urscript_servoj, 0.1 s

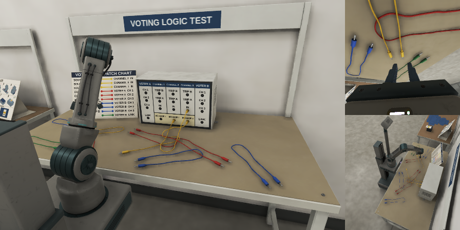R joints 7 30 45 108 13 50 -96, 419 318 84, -27 43 -86, -85 -53 1, 27. Torso joints 454. Base. Camera -413 -493 544, 88 28 -39, 29 -96 -4
servoj([0.1152, 0.5230, 0.7800, 1.8783, 0.2230, 0.8714, -1.6782])
rq_move(191)
set_torso([0.454])
set_base([0.000, 0.000, 0.0000])

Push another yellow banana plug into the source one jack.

servoj([0.0868, 0.5459, 0.7752, 1.8766, 0.2089, 0.8516, -1.6725])
set_base([0.000, 0.000, 0.0003])
